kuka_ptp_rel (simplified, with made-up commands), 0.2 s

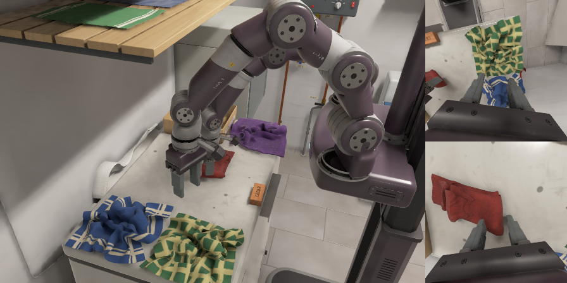R joints -31 55 26 65 -17 36 17, 480 23 55, 7 -15 -99, -46 87 -17, 46. L joints 22 20 24 96 0 40 -42, 425 337 229, 0 0 -100, 34 94 0, 50. Torso joints 828. Base. Camera 142 968 812, 27 -79 -54, -94 -34 2

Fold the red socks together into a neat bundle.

R: PTP_REL {A1 0.10, A2 0.45, A3 0.02, A4 -0.28, A5 -0.07, A6 -0.20, A7 -0.01}
